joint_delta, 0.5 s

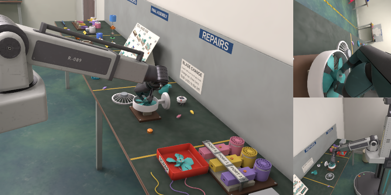R joints 4 70 122 50 -69 -144, 662 91 75, 49 17 -85, -34 94 -1, 4, tips 16 30 121, 16 65 123, 7 32 70, -8 29 64, -17 31 56. Torso joints 698. Base. Camera -156 -884 712, 58 69 -44, 78 -62 7

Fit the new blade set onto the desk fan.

R499497501501503498496t502518493i502483496m500500500r500500499l501500501 B500500500
